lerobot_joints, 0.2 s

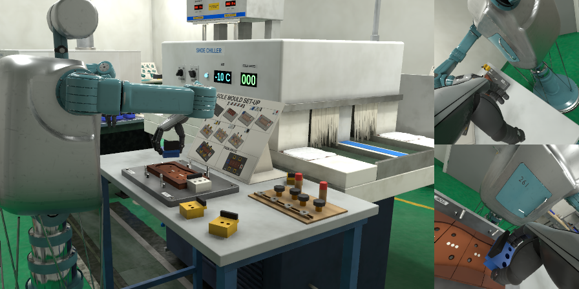R joints 92 15 -88 80 121 -94 -96, 406 -30 98, -1 0 -100, -95 31 1, 51, tips 15 13 124, 21 79 125, 4 80 125. L joints 94 90 -82 122 127 -80 -71, 315 321 153, 0 0 -100, 18 98 0, 68, tips 15 -5 125, 21 -88 125, 4 -88 125. Torso joints 291. Base. Camera -230 -1279 442, 54 81 -23, 83 -55 1
{"right_j1.pos": 91.8, "right_j2.pos": 14.7, "right_j3.pos": -88.2, "right_j4.pos": 79.7, "right_j5.pos": 121.3, "right_j6.pos": -93.5, "right_j7.pos": -96.0, "right_grip.pos": 53, "right_thumb_x.pos": 15.3, "right_thumb_y.pos": 13.2, "right_thumb_z.pos": 124.1, "right_index_x.pos": 21.2, "right_index_y.pos": 79.2, "right_index_z.pos": 125.3, "right_middle_x.pos": 3.9, "right_middle_y.pos": 79.6, "right_middle_z.pos": 124.9, "left_j1.pos": 93.8, "left_j2.pos": 90.3, "left_j3.pos": -82.2, "left_j4.pos": 121.8, "left_j5.pos": 126.6, "left_j6.pos": -79.9, "left_j7.pos": -70.9, "left_grip.pos": 71, "left_thumb_x.pos": 15.1, "left_thumb_y.pos": -4.7, "left_thumb_z.pos": 124.5, "left_index_x.pos": 21.3, "left_index_y.pos": -88.3, "left_index_z.pos": 125.3, "left_middle_x.pos": 4.1, "left_middle_y.pos": -88.0, "left_middle_z.pos": 125.0, "t1.pos": 291.2, "forward.pos": 0.0, "left.pos": 0.0, "turn_left.pos": 0.0}

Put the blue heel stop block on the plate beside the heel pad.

{"right_j1.pos": 91.9, "right_j2.pos": 1.3, "right_j3.pos": -89.3, "right_j4.pos": 68.8, "right_j5.pos": 119.5, "right_j6.pos": -99.1, "right_j7.pos": -105.5, "right_grip.pos": 38, "right_thumb_x.pos": 16.0, "right_thumb_y.pos": 26.2, "right_thumb_z.pos": 122.6, "right_index_x.pos": 21.0, "right_index_y.pos": 70.3, "right_index_z.pos": 124.3, "right_middle_x.pos": 3.9, "right_middle_y.pos": 74.2, "right_middle_z.pos": 123.9, "left_j1.pos": 93.8, "left_j2.pos": 90.4, "left_j3.pos": -82.2, "left_j4.pos": 121.9, "left_j5.pos": 126.6, "left_j6.pos": -79.8, "left_j7.pos": -71.0, "left_grip.pos": 71, "left_thumb_x.pos": 15.2, "left_thumb_y.pos": -4.2, "left_thumb_z.pos": 124.5, "left_index_x.pos": 21.3, "left_index_y.pos": -88.5, "left_index_z.pos": 125.3, "left_middle_x.pos": 4.1, "left_middle_y.pos": -87.9, "left_middle_z.pos": 125.0, "t1.pos": 291.8, "forward.pos": 0.1, "left.pos": -0.2, "turn_left.pos": 0.0}
